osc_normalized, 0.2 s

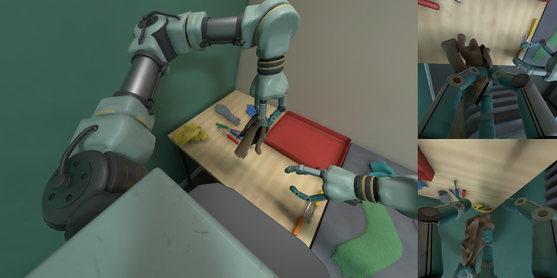R 422 -46 155, 5 70 -71, -95 25 18, 56, tips 0 -36 146, 31 18 147, -31 18 147. L 448 117 295, -2 -26 -96, 59 -78 20, 1, tips 0 9 148, 8 -4 148, -7 -5 148. Base. Camera 85 49 599, 49 41 -77, 64 -77 0

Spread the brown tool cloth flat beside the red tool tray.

[0.002, 0.011, 0.000, 0.004, -0.015, 0.014, 0.22, 0.000, 0.000, 0.000, -0.010, -0.007, -0.003, 0.012, -0.007, -0.003, 0.000, 0.000, 0.000, 0.000, 0.000, 0.000, 0.61, 0.000, 0.000, 0.000, 0.000, 0.000, 0.000, 0.000, 0.000, 0.000, 0.000, 0.000, 0.000]
